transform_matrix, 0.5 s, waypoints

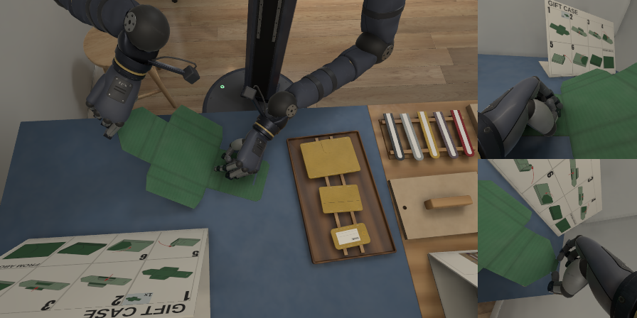R 529 -226 954, 1 -52 -86, 100 1 1, 15, tips 17 24 107, 18 63 108, 6 45 63, -10 43 56, -22 42 51. L 526 0 811, 35 -70 -62, -94 -26 -24, 0, tips 21 -44 80, 17 -50 125, 6 -43 74, -10 -40 66, -25 -38 60. Base. Camera 751 107 1501, -35 -9 -93, -26 96 1
right matrix: -0.002 1.000 0.008 0.529 0.857 0.006 -0.515 -0.226 -0.515 0.006 -0.857 0.954; gripper: 0.015; thumb: 0.017 0.024 0.107; index: 0.018 0.063 0.108; middle: 0.006 0.045 0.063; ring: -0.010 0.043 0.056; little: -0.022 0.042 0.051
left matrix: -0.004 -0.935 0.354 0.526 -0.667 -0.261 -0.698 0.000 0.745 -0.239 -0.623 0.811; gripper: 0.000; thumb: 0.021 -0.044 0.080; index: 0.017 -0.050 0.125; middle: 0.006 -0.043 0.074; ring: -0.010 -0.040 0.066; little: -0.025 -0.038 0.060
base: 0.000 0.000 0.000

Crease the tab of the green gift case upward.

right matrix: -0.005 1.000 0.006 0.530 0.890 0.007 -0.455 -0.241 -0.455 0.004 -0.890 0.930; gripper: 0.000; thumb: 0.017 0.027 0.105; index: 0.019 0.057 0.106; little: -0.021 0.042 0.051
left matrix: 0.009 -0.937 0.350 0.527 -0.676 -0.264 -0.688 0.000 0.737 -0.230 -0.635 0.806; thumb: 0.021 -0.045 0.080; index: 0.017 -0.047 0.124; ring: -0.010 -0.040 0.067
